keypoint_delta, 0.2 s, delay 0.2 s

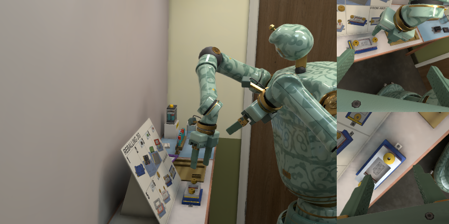R 120 482 1295, -13 99 2, 69 8 72, 60. L 229 282 1136, -40 60 69, 66 -34 68, 110. Camera 1307, 0 22 98, 100 -2 0

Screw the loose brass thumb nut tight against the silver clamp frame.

R551470493464484506461498507 L500500500500500500500500500
